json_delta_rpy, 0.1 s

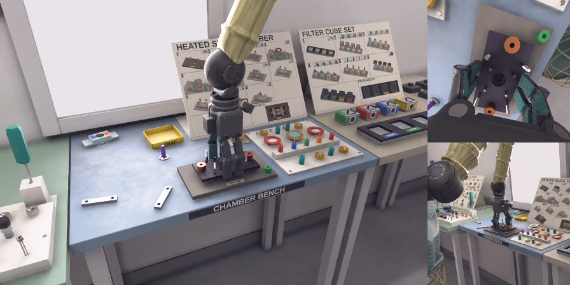R 595 -286 32, 0 -1 -100, -78 63 0, 76. Base. Camera 298 285 440, 44 -76 -48, -87 -49 -2

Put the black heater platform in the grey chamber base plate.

{"arm": {"position": {"x": 0.2, "y": -0.3, "z": -3.1}, "grip": 0.59}}
